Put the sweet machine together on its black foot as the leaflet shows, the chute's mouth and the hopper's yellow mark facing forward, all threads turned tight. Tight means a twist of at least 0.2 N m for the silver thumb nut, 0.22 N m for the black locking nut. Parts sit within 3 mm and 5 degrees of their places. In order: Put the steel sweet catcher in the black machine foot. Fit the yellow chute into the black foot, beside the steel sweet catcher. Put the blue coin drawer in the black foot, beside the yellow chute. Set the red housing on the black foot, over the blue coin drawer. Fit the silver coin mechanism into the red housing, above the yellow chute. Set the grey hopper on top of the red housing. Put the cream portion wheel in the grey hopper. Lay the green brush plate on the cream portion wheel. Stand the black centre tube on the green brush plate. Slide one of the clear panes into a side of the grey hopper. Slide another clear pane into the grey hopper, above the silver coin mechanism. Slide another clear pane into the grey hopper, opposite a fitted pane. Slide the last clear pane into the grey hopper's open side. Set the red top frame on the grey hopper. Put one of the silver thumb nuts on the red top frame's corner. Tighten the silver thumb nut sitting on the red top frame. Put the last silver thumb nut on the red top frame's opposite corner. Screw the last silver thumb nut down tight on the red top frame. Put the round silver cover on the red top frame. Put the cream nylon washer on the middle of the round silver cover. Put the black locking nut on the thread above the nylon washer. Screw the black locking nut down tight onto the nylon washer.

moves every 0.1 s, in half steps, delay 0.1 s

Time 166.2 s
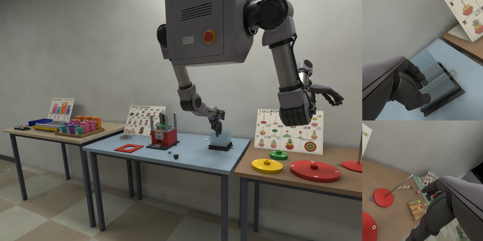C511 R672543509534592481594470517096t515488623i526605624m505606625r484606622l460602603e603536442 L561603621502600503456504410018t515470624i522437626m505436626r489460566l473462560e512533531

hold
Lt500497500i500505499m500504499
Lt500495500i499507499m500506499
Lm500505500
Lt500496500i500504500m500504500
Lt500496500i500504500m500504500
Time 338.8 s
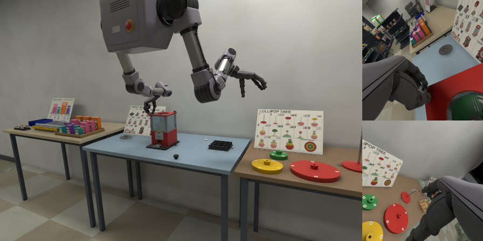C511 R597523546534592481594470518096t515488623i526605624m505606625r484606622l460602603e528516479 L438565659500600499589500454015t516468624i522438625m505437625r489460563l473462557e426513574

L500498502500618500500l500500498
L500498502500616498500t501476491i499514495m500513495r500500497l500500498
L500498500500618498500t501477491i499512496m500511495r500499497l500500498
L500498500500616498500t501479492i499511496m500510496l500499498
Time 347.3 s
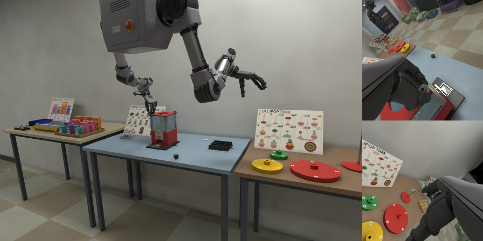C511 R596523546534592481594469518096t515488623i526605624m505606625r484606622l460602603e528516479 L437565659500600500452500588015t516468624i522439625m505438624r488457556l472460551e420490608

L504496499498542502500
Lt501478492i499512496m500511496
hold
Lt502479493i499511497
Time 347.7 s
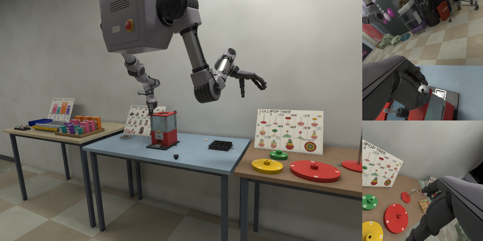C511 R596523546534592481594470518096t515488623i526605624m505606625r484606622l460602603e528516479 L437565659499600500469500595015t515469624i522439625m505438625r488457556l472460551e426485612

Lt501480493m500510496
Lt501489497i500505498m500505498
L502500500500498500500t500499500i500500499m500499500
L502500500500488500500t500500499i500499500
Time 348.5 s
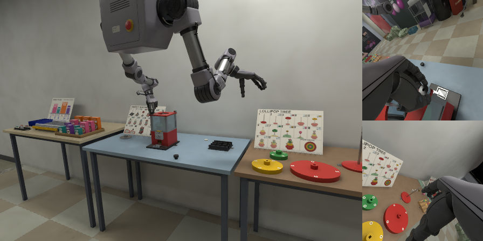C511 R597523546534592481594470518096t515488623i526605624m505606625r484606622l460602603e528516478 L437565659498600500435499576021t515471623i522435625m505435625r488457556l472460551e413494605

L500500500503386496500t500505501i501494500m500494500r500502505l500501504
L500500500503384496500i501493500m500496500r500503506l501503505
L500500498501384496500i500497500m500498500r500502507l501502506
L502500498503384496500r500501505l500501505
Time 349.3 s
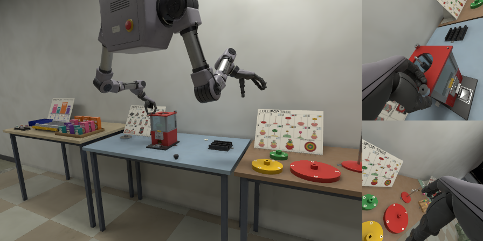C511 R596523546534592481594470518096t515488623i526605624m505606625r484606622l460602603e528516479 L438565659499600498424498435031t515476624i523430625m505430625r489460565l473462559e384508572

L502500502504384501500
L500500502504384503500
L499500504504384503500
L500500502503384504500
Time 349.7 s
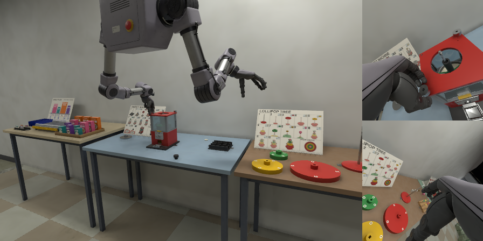C511 R596523546534592481594469518096t515488623i526605624m505606625r484606622l460602603e528516479 L438565659501600498499498400031t515476624i523430625m505430625r489460566l473462559e402516563

L500500502501384504500
L500498502501386504500
L500498502501384504500
L500498502499386504500
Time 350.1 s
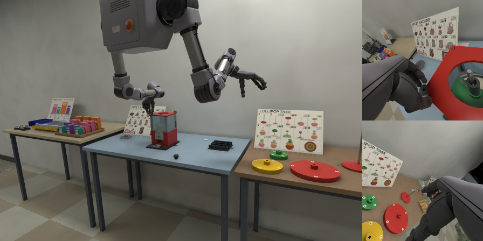C511 R597523546534592481594469518096t515488623i526605624m505606625r484606622l460602603e528516479 L437565659501600500574499433031t515476624i523430625m505430625r489460566l473462559e422515570

L500498502500386502500
L498498502500384502500
L498498500499384504500
L498498500498386502500
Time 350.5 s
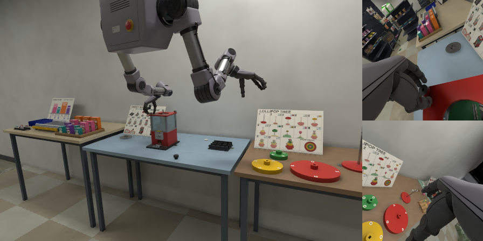C511 R596523546534592481594469518096t515488623i526605624m505606625r484606622l460602603e528516479 L437565660500600501598500521031t515476624i523430625m505430625r489460566l473462559e435504589

L498498500498386502500
L496496499498408502500
L498496498498454502500
L499498496498486500500
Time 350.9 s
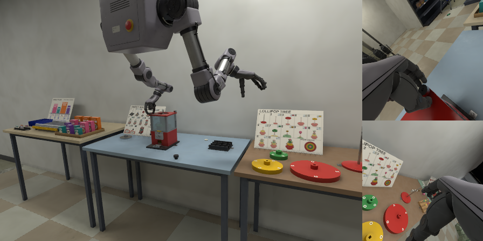C511 R596523546534592481594469518096t515488623i526605624m505606625r484606622l460602603e528516479 L437565660499600500568500574031t515476624i523430625m505430625r489460566l473462559e439490604

L500500498
hold
L500500500500502500500t500496500i500503500m500503500
L500500500500504500500t500495500i499506500m500507500
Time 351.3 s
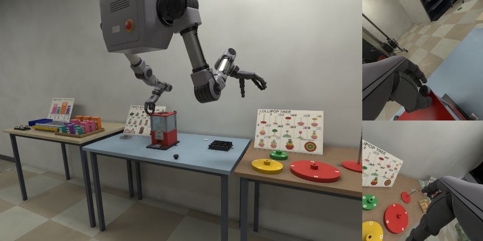C511 R596523546534592481594470518096t515488623i526605624m505606625r484606622l460602603e528516479 L437565659499600500567501574031t515476624i523430625m505430625r489460566l473462559e439490604

L500500500500512500500t500495500i500505500m500504500
L500500500500522500500t500495500i500505500m500505500
L500502500500548500500t500498500i500505500m500504500
L500502502500584500500t501493498i500503499m500503499r500500499
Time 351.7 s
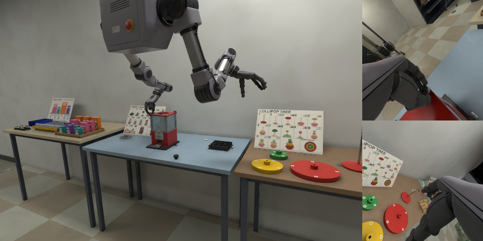C511 R597523546534592481594470518096t515488623i526605624m505606625r484606622l460602603e528516479 L437564660500600500580500559019t515471625i522437625m505436625r489460566l473462559e438495599

L502502500500606500500t502482494i499507497m500508496r500500497l500500498
L502500498500616502500t503472489i499511496m500512494
L500500498500614502500t501474490i499511496r500500497l500500497
L500500500500618500500t501474489i499512496m500513494r500500497
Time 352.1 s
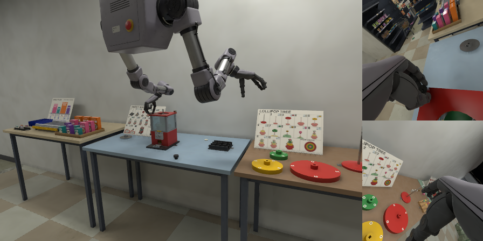C511 R597523546534592481594470518096t515488623i526605624m505606625r484606622l460602603e528516479 L438565660500600499599500484014t517468624i522439624m505437625r489460563l473462557e431509581

L498500500500618500500l500500498
L498498500502618500500t501475490i499511496r500500497l500500498
L498498500502616500500t500477491i499510497m500512495r500499497l500500498
L498498500500616500500
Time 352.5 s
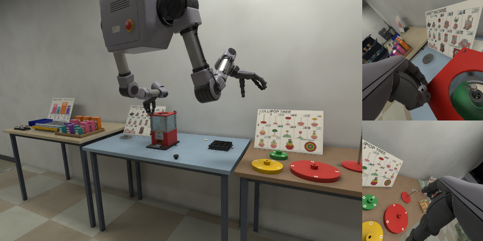C511 R597523546534592481594470518096t515488623i526605624m505606625r484606622l460602603e528516479 L438565660499600499561500421014t516468624i522439624m505437625r489460560l473462555e415516565

L498500500500616500500t500479492i499509497m500511495r500499497l500499498
L498500502500616498500t500480493i499508497m500510496r500499498l500499498
L498498502500616498500t500481493i500507497
L498498502498614498500t500481493m500509496r500499499l500499499
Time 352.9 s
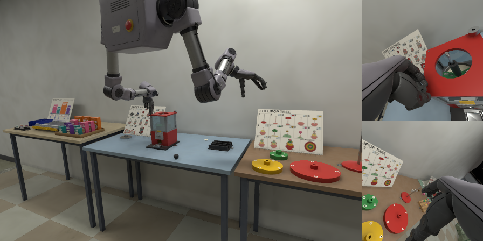C511 R596523546534592481594470518096t515488623i526605624m505606625r484606622l460602603e528516478 L438565659498600499471499404015t516469624i522440624m505438624r488458557l473461552e394514564

L498500502498616498500t500481493i500506498r500499499l500499499
L497500504498616498500t500480493r500499499
L497498504498614498500t500477492i499507498m500510496l500499499
L497498504499616496500t500476491i499508498
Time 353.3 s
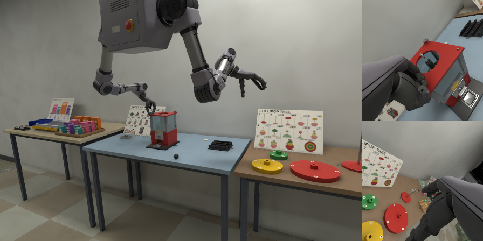C511 R596523546534592481594470518096t515488623i526605624m505606625r484606622l460602603e528516478 L438565658497600500414498449015t516469624i522440624m505438624r488457556l472461551e382505578

L499498506497618496500i499509497
L499498506496616497500
L501498506498618500500
L501500504498616500500
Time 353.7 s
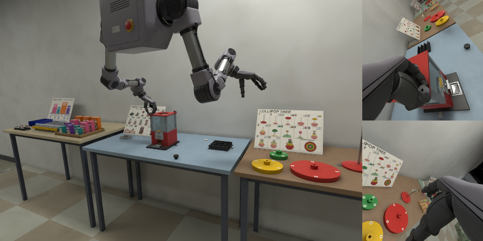C511 R596523546534592481594469518096t515488623i526605624m505606625r484606622l460602603e528516479 L437565659499600501409499541014t516468624i522439624m505437624r488457556l472460551e397499596

L503500504498610500500t500478492i499509497
L503498504498602500500
L504498503498590502500
L506498501498558502500
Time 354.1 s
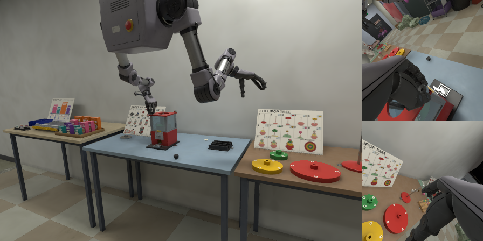C511 R596523546534592481594469518096t515488623i526605624m505606625r484606622l460602603e528516479 L436565659500600501454500589014t515468623i522439624m505437624r488457556l472460551e423488610

L506498499
hold
Lt500479492m500512495
hold
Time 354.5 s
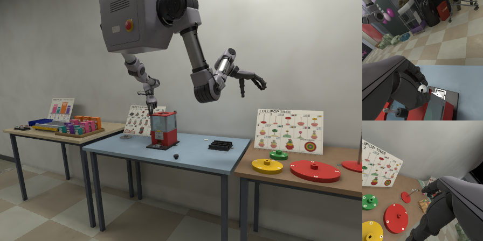C511 R596523546534592481594470518096t515488623i526605624m505606625r484606622l460602603e528516479 L437565659500600500469500595015t515468624i522439624m505437625r488457556l472460551e427485612

Lt500484495i500506498m500509497
Lt500495498i500502499m500503499
L504498501500494500500t500501500i500499500m500499500
L504500501500480500500
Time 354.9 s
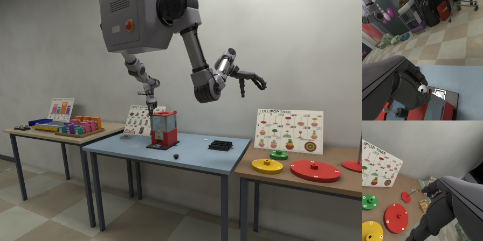C511 R596523546534592481594470518096t515488623i526605624m505606625r484606622l460602603e528516479 L437565659499600500468500595017t515470624i522438624m505436625r488457556l472460551e426485612

L502500500500460500500i500499500m500499500
L502500502502428500500t499500500i500499500m500499500
L500500500502400500500t500502500i500497500m500497500
L500500500502388498500t500506500i500495500m500494500r500501503l500501502
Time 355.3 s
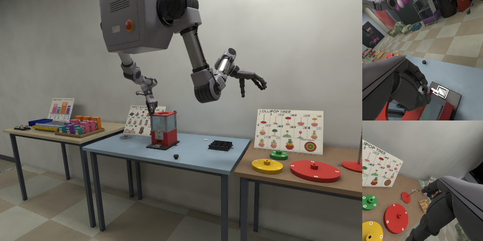C511 R597523546534592481594470518096t515488623i526605624m505606625r484606622l460602603e528516478 L437565659498600500435498576020t515470624i522436625m505434625r488457556l472460551e410495603

L502500500503384496500i501494500m500494500r500501505l500501504
L502500500501386496500m500497500r500501505l500501505
L502500498501386496500r500501506l500501505
L502500500503386496500i500500501m500501500r500501505l500501504
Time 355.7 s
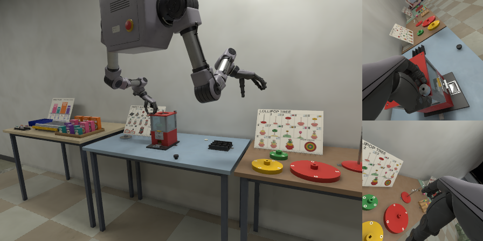C511 R596523546533592481594470518096t515488623i526605624m505606625r484606622l460602603e528516478 L437565659498600499400498503031t515476624i523430625m505429625r488458561l473461555e387502587

L502500500504382499500r500501504l500501503
L502500500504382499500l500501502
L502500502504384499500r500501501
L500500502504386501500
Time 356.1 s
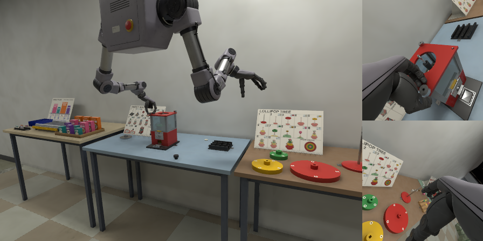C511 R596523546534592481594470518096t515488623i526605624m505606625r484606622l460602603e528516479 L438565659499600498432498427031t515476624i523430626m505430625r489460565l473462559e386510569

L500500502504386503500r500500501
L500500502504384503500
L499500504504386503500
L499500504501386504500
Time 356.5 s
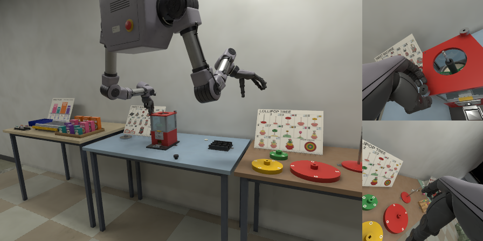C511 R596523546534592481594469518096t515488623i526605624m505606625r484606622l460602603e528516479 L438565659501600499509499400031t515476624i523430626m505430625r489460566l473463559e405516563

L502500502501384504500
L502500502501386504500
L500500502501384504500
L498498502499384504500
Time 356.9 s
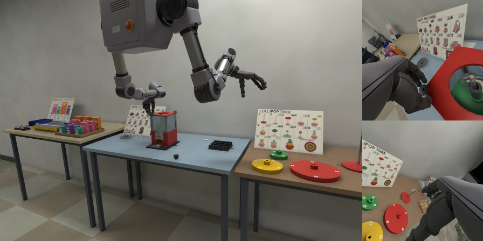C511 R596523546534592481594469518096t515488623i526605624m505606625r484606622l460602603e528516479 L438565660501600500581499441031t515476624i523430626m505430625r489460566l473463559e425514572

L498498500500386502500
L498498500500384502500
L498498500498386502500
L498498502498386502500
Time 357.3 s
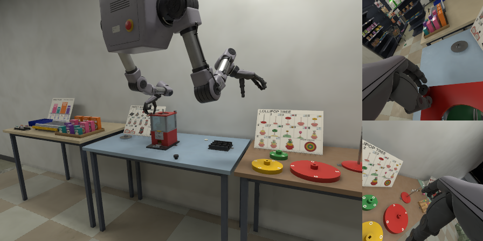C511 R597523546534592481594469518096t515488623i526605624m505606625r484606622l460602603e528516478 L437565660501600501595499531031t515476624i523430626m505430625r489460566l473463559e436502591

L498496500498392502500t500500501
L498496498498432502500
L498496498498472502500
L501500496
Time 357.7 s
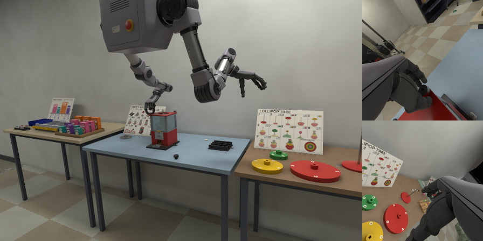C511 R596523546534592481594469518096t515488623i526605624m505606625r484606622l460602603e528516478 L437565659499600500567500574031t515476625i523430626m505430625r489460566l473463559e439490604

L500500500498500500500
hold
hold
L500498500500502500500t500497500i500503500m500501501
